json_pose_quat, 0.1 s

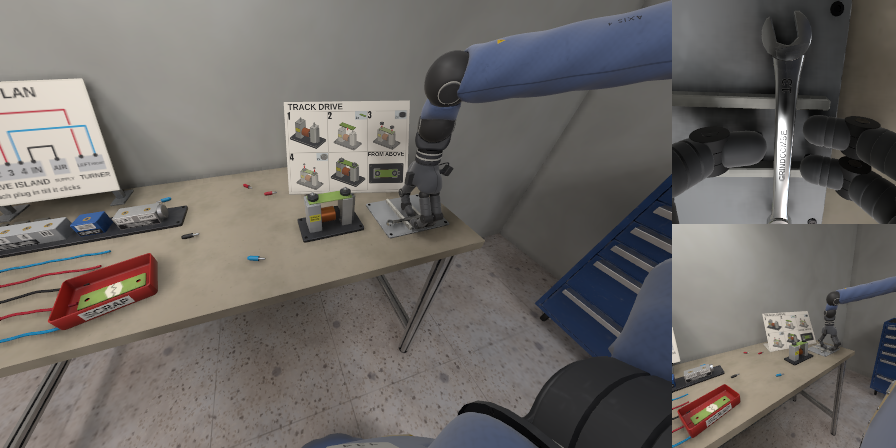R 582 -373 17, -5 0 -100, -100 -4 5, 24, tips 0 -24 158, 15 22 160, -15 23 160. Base. Head -14 40. Camera 137 -27 434, 74 -18 -64, -24 -97 0
{"arm": {"position": [0.582, -0.373, 0.017], "rotation": [0.018, 0.720, -0.693, -0.016], "gripper": 0.024, "thumb": [0.000, -0.024, 0.158], "index": [0.015, 0.022, 0.160], "middle": [-0.015, 0.023, 0.160]}, "base": [0.000, 0.000, 0.000], "head": [-0.246, 0.697]}

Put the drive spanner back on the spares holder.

{"arm": {"position": [0.581, -0.373, 0.046], "gripper": 0.029, "thumb": [0.000, -0.028, 0.158], "index": [0.015, 0.026, 0.160], "middle": [-0.015, 0.026, 0.160]}}
